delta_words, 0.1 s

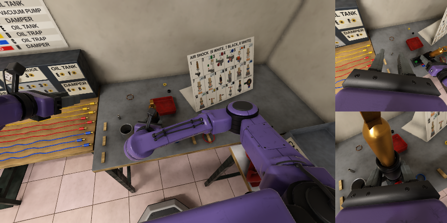R -59 535 351, 12 58 81, 99 0 -15, 50. L -325 362 331, 23 61 76, 95 0 -30, 39. Base. Camera 651, 0 80 60, 100 0 0

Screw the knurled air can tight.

R right 0 open 17 L right 0 B500500500
